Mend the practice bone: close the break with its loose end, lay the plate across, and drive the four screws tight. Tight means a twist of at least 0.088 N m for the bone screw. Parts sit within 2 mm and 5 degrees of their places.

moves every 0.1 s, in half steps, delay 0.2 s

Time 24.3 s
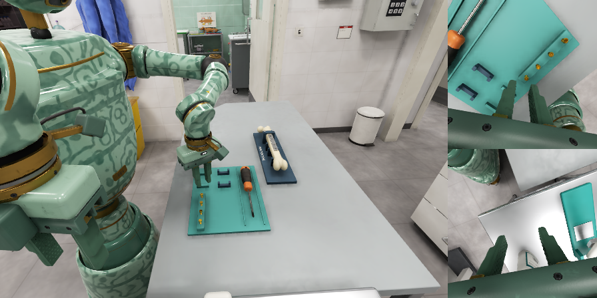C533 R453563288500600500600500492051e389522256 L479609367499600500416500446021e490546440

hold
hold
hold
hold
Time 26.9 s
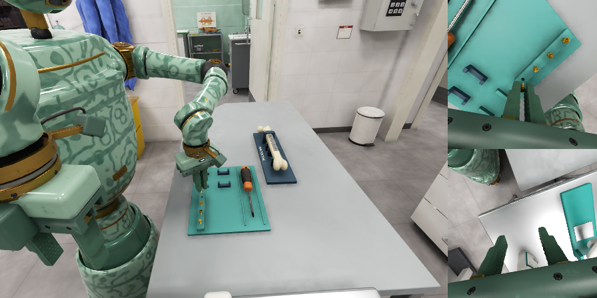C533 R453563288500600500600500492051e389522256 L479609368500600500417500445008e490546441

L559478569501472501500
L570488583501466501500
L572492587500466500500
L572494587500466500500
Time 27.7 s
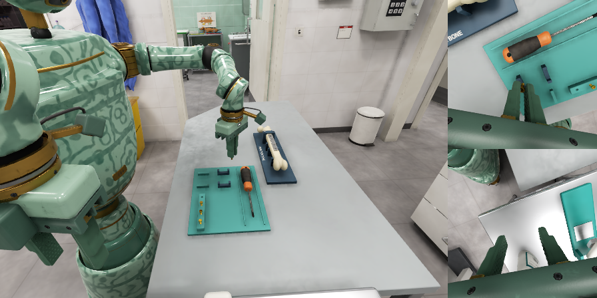C533 R453563288500600500600500492051e389522256 L507601399500600499449499414008e487539470

L573492588500466500500
L575494587503464500500
L575494587503464500500
L573494586501466499500
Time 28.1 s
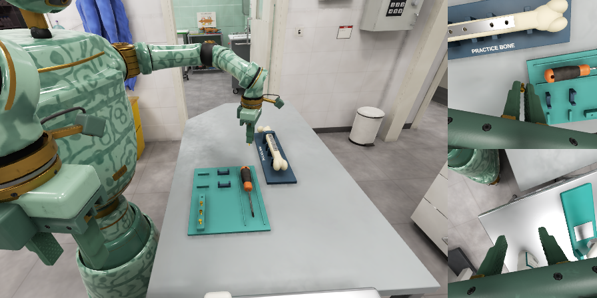C533 R453563288500600500600500492051e389522256 L524600418499600500473499404008e484538479

L570494583500466497500
L562502572501470499500
L548512554500478500500
L528524529501488499500
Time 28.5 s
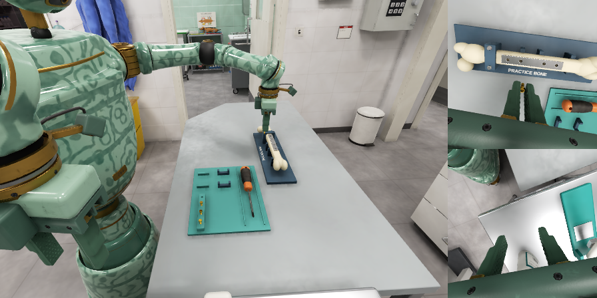C533 R453563288500600500600500492051e389522256 L539599435499600500497500400008e482538482

L510530512501496499500
L501520501
L500506500
hold
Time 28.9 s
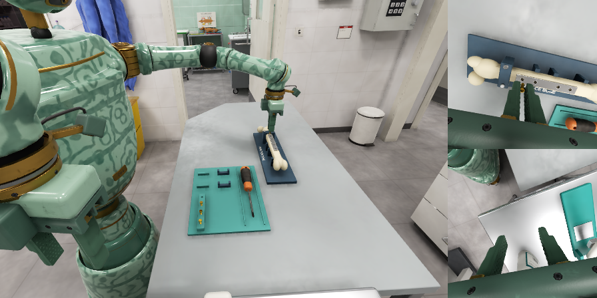C533 R453563288500600500600500492051e389522256 L543605440499600500503500400008e483541481

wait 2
L500500500
L501502501
L501504501
L501504501
L501506501
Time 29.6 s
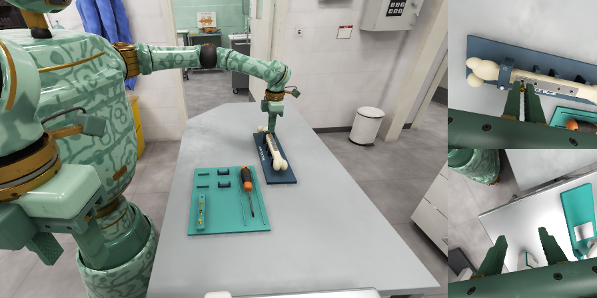C533 R453563288500600500600500492051e389522256 L543605440499600500503500400008e483541481

L500506500
L499506499
L497504500
L499504501
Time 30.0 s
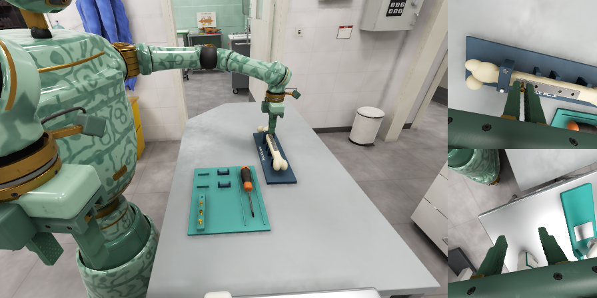C533 R453563288500600500600500492051e389522256 L543606440499600500503500400008e483542480

L499504501
L500506500
L500508500
hold
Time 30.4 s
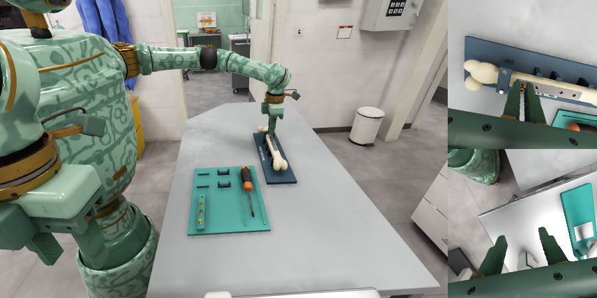C533 R453563288500600500600500492051e389522256 L543608440499600500503500400008e483542480

hold
hold
L499500501500498500507
hold
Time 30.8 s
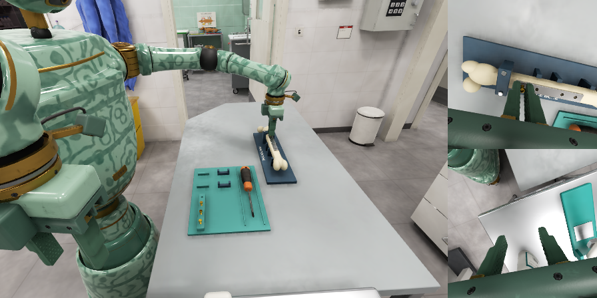C533 R453563288500600500600500492051e389522256 L543609440499600500503500400008e483543480

hold
hold
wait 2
L499478499
L496458493500502500506
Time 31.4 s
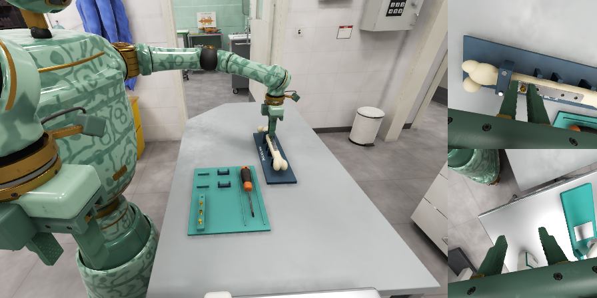C533 R453563288500600500600500492051e389522256 L543609440499600500503500400015e483543480

L479456475499510499500
L462470453500518500500
L446486432500526500500
L437500418500530500500
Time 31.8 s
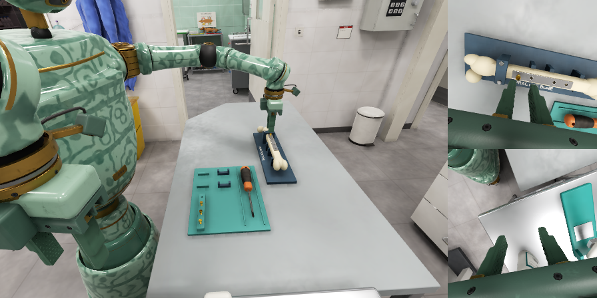C533 R453563288500600500600500492051e389522256 L539601435500600500496500400021e483539481

L432506414500530500500
L431506413499530501500
L431506413499532501500
L432508414500532500500
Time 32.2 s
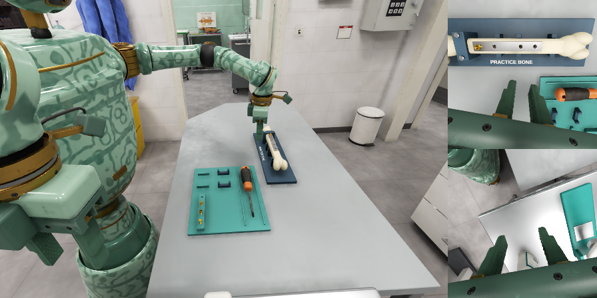C533 R453563288500600500600500492051e389522256 L525602417500600500474500403021e484539478

L432508414500532500500
L432506414500532503500
L432506414500532503500
L431506413500532500500
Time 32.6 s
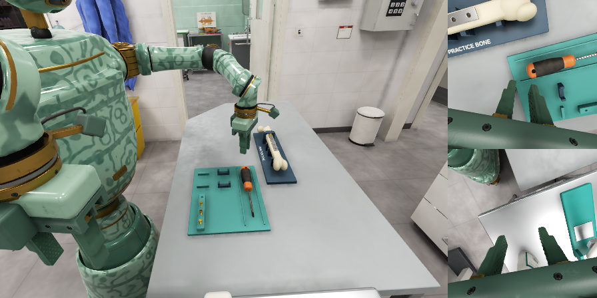C533 R453563288500600500600500492051e389522256 L510603398500600500452500412021e488540468

L432506414499532499500
L432506414499532501500
L432506414499530501500
L434506416500530500500
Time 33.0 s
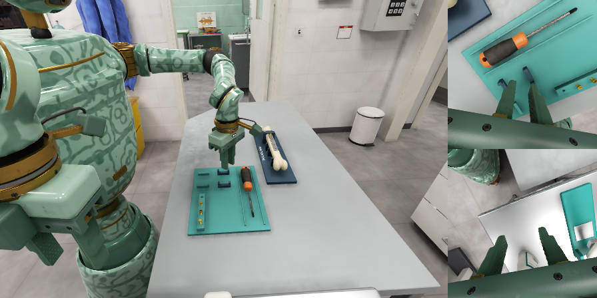C533 R453563288500600500600500492051e389522256 L495605380500600500432500426021e490542452

L437508418500530500500
L443512427499528501500
L463522452497518500500
L481532477499508499500
